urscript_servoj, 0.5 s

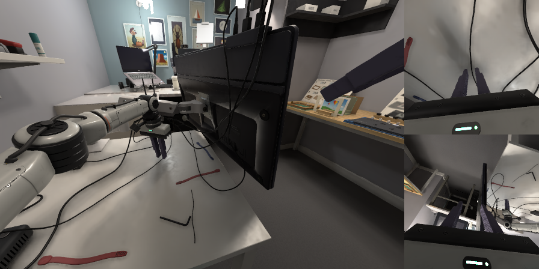R joints 7 134 39 111 127 -62 17, 437 -208 371, 72 21 -66, -42 89 -18, 56. L joints 99 17 -105 29 105 -85 -2, 676 272 27, 12 -2 -99, 21 98 0, 22. Torso joints 130. Base. Head 7 26. Camera 161 11 400, 89 11 -44, 12 -99 0
servoj([0.1180, 2.3467, 0.6884, 1.9433, 2.2179, -1.0763, 0.3040]) # right
rq_move(144) # right
servoj([1.7349, 0.3020, -1.8319, 0.5065, 1.8299, -1.4880, -0.0274]) # left
rq_move(212) # left
set_torso([0.130])
set_base([0.000, 0.000, 0.0000])
set_head([0.1219, 0.4505])

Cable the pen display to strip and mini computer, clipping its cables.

servoj([1.7094, 0.3028, -1.8260, 0.5059, 1.8197, -1.4640, -0.0276]) # left
rq_move(218) # left
set_base([0.000, 0.000, 0.0001])
